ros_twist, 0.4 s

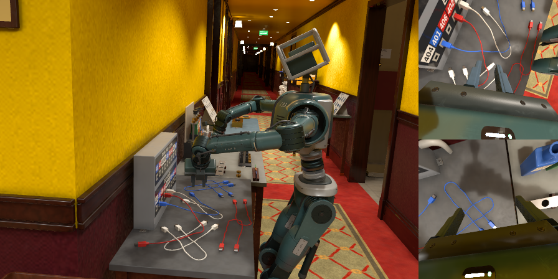R 458 -266 159, 34 0 -94, 1 -100 1, 110. L 443 333 182, 10 -57 -82, -99 -17 0, 29. Base. Camera 287 1739 645, 8 -98 -20, -99 -9 4

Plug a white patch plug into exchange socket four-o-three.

right_twist: {linear: {x: 0.000, y: 0.000, z: 0.000}, angular: {x: 0.00, y: 0.00, z: 0.00}}
right_gripper: {position: 0.110}
left_twist: {linear: {x: -0.013, y: 0.003, z: -0.199}, angular: {x: 0.00, y: 0.01, z: -1.07}}
left_gripper: {position: 0.029}
cmd_vel: {linear: {x: 0.000, y: 0.000}, angular: {z: 0.000}}
